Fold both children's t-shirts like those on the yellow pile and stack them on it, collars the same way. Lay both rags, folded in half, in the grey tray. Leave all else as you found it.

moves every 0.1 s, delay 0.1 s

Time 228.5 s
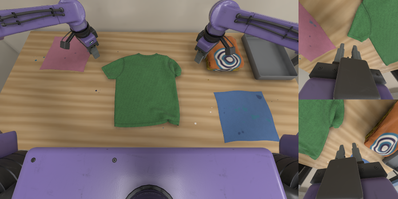C566 R558628355500600506571496570026e613558290 L436633366500600505570504429026e398549294 E500566

hold
R499500495499498500510 L501499493500502500510
R495502482499493500500 L506500476500507500500e487499489
R490504468499487499500 L512501457499512500500e480497482
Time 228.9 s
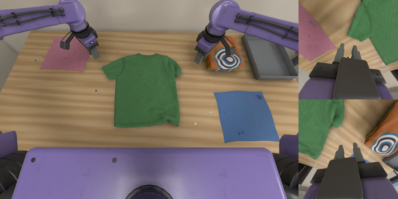C566 R558628353500600505570497571036e614558290 L437633364500600505569504427036e397548293 E500566

R486506458498483499500 L516503444498516500500e477496478
R484506454498482499500 L518503439498518500500e478496478
R484508454498481500500 L518505439498519500500e481498480
R485509456498481500500 L518506442498519500500e483500482
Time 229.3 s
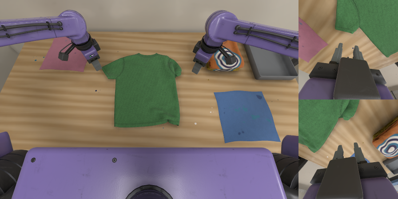C566 R553630340500600503555497583036e617559286 L442634346500600504554503416036e390547287 E500566

R485511457497481500500 L518508444498519501500e486501485
R485511458497481500500 L518508446498519501500
R485512459497481500500 L518509448497519501500
R484512460498482500500 L517509450497518500500
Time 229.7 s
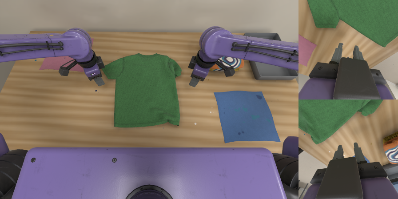C566 R549633326500600501536499593036e619560284 L448637328500600502535502406036e386548282 E500566

R484513461498485500500e501507500 L517509453498515500500
R485514462499488500500 L517511455499512500500
R485515463500490500500 L518512457499510500500
R485517464500490500500 L518514458499510500500e502504506
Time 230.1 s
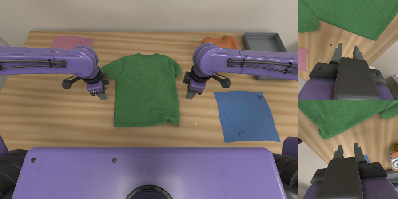C566 R544637314500600500521500598036e619562284 L453639313500600500520500402036e385547281 E500566

R485518465500490500500 L518515460500510500500e505506509
R485520466499490500500 L517517462500510500500
R485521467499491500500 L517518464500509499500
R485522468500491500500e490514512 L517519465500509499500
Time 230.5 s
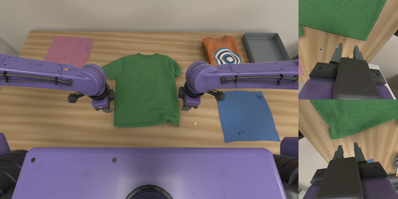C566 R539643304501600500512500599036e618564286 L458644302499600500511500401036e387549284 E500566

R485523469500491500500 L518520467499509500500
R486521472500492500500 L516519471500509500500
R491514481500494501500 L511513481
R495507490
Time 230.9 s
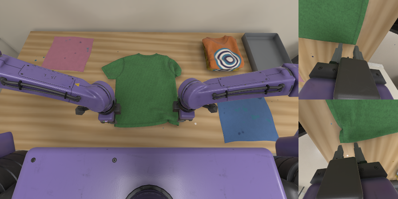C566 R534651294501600499501501600036e613569291 L464651292500600500500500400036e393551291 E500566

hold
hold
R500500500
hold
R500508500 L500507499e500508502
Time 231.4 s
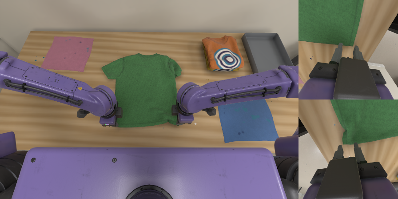C566 R534651293500600500500500600036e613569291 L465652291500600500499500400036e394552292 E500566

R500517498 L499517498499500500500
R500524498 L498523498
R501524498 L497524498
R501520499 L498520499
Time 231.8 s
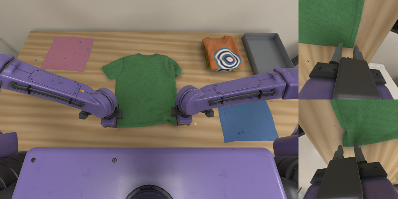C566 R534657293500600499500501600036e613571292 L464657290500600500499500400036e394555293 E500566

R501515498 L499514499
R500510499 L500510499
R500507499 L500507500
R500506500 L500506500
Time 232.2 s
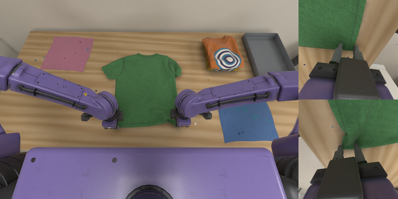C566 R534662292500600500500500600036e612574292 L464662290500600499499499400036e396558295 E500566

L500504500
L500503500
hold
R500502500
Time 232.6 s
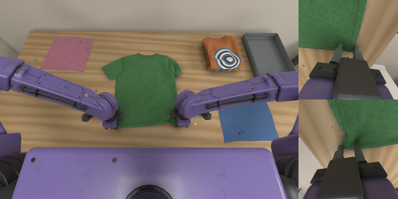C566 R534662292500600500500500600036e612575293 L464662290500600500499500400036e396559296 E500566

Re501504499
hold
hold
hold
R500501500500500499493 L500502500499500500493
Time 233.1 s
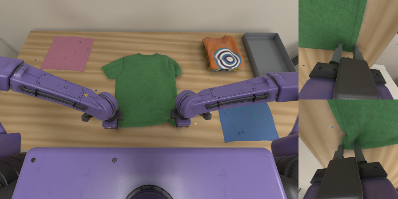C566 R534662292500600500500500600036e612575292 L464662290500600500499500400036e396559295 E500566

hold
L500502500499500500493
R500502500500500500493
L500502500500500500493
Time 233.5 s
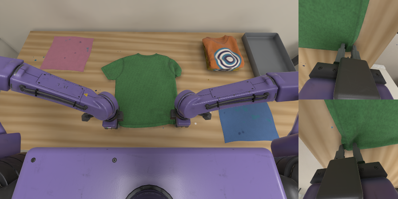C566 R534662292501600500500500600022e612575293 L464662290500600500499500400022e396558295 E500566

R500502500500500500493
L500502499500500500494
R500501501500500500494
L500502499499500500497
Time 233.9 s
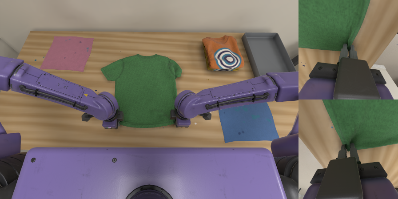C566 R534662292500600500500500600016e612575293 L464662290500600500499500400010e396559295 E500566

R500501500500500500497
L499502500499500500497
R500501500499500500497
hold
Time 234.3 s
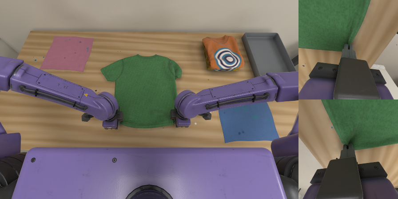C566 R534662292500600500500500600004e612575293 L464662290500600500499500400003e395559295 E500566

hold
R500501500500500500504
L499502500500500500504
hold
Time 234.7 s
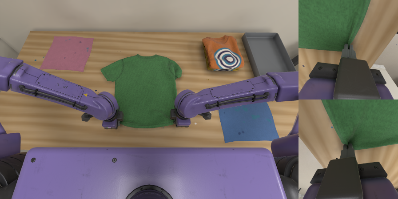C566 R534662292500600500500500600004e612575293 L464662290501600500499500400003e395559295 E500566

hold
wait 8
R500494500497500500500 L500494501497500501500
R501487500495500500500 L499487501494500501500
R501480501493500500500 L500480502492500500500e494488493
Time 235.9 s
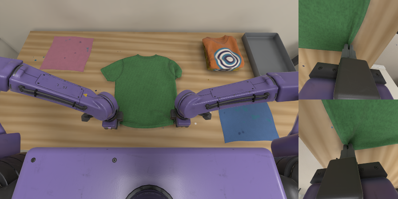C566 R534662292500600499500501600004e612575292 L464662290501600499499499400004e395558295 E500566

R501476501492501500500 L500476502492500500500e492489491
R501474502491501500500 L500474503492500500500e493487491
R502473502491500500500 L499473504492500500500e494486491
R502472504493500500500 L499472506493500500500e495485491
